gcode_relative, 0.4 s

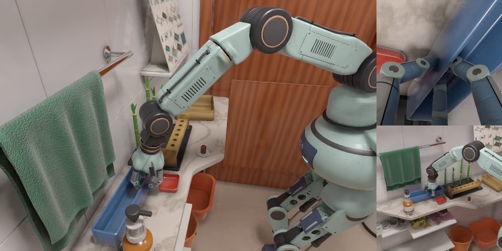R 621 238 47, 22 -1 -98, 97 -10 22, 2, tips 0 -13 146, 6 4 146, -5 5 146. Base. Camera 420 768 594, 10 -85 -51, -99 -12 1

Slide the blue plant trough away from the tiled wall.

G91 G1 X-14.5 Y-3.8 Z0.1 A0.0 B-0.1 C-0.7 S0.8
